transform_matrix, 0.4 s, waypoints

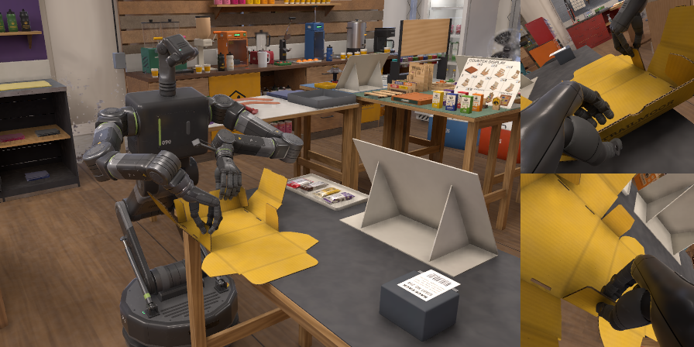R 670 -156 59, 14 -1 -99, 9 100 0, 0, tips 16 39 124, 21 51 126, 4 54 125, -12 47 120, -28 49 109. L 456 1 56, 25 -34 -90, -94 11 -31, 29, tips 15 -25 124, 21 -69 125, 4 -69 125, -12 -69 122, -28 -72 109. Base. Camera 1794 -678 643, -80 50 -32, 53 84 -2
right matrix: -0.985 0.093 0.142 0.670 0.092 0.996 -0.014 -0.156 -0.143 -0.001 -0.990 0.059; gripper: 0.000; thumb: 0.016 0.039 0.124; index: 0.021 0.051 0.126; middle: 0.004 0.054 0.125; ring: -0.012 0.047 0.120; little: -0.028 0.049 0.109
left matrix: -0.208 -0.944 0.254 0.456 -0.933 0.113 -0.343 0.001 0.295 -0.308 -0.904 0.056; gripper: 0.029; thumb: 0.015 -0.025 0.124; index: 0.021 -0.069 0.125; middle: 0.004 -0.069 0.125; ring: -0.012 -0.069 0.122; little: -0.028 -0.072 0.109
base: 0.000 0.000 0.000

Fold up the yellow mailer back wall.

right matrix: -0.986 0.093 0.141 0.670 0.092 0.996 -0.015 -0.157 -0.142 -0.001 -0.990 0.059; thumb: 0.013 0.052 0.119; index: 0.020 0.040 0.121; middle: 0.004 0.050 0.123; ring: -0.012 0.046 0.120
left matrix: -0.208 -0.945 0.254 0.456 -0.933 0.113 -0.342 0.001 0.295 -0.308 -0.905 0.056; gripper: 0.016; thumb: 0.015 -0.031 0.124; index: 0.021 -0.061 0.125; middle: 0.004 -0.061 0.125; ring: -0.012 -0.060 0.122; little: -0.028 -0.064 0.109
